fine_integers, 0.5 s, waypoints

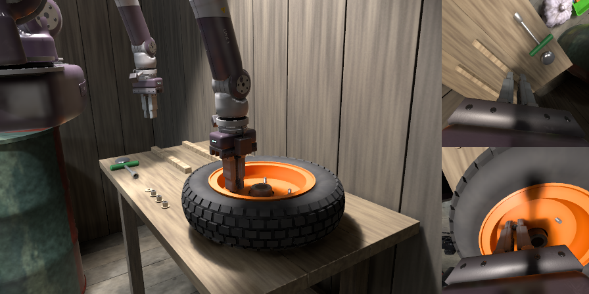R 436 -67 96, 0 0 -100, 98 20 0, 12. L 359 452 188, 0 0 -100, -67 74 0, 13. Base. Camera 142 -720 380, 36 89 -27, 92 -39 -4
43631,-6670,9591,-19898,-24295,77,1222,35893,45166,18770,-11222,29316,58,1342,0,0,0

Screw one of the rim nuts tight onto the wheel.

43456,-6462,9500,-29055,-11798,56,722,35876,45201,18759,-11221,29317,45,1342,2,18,0
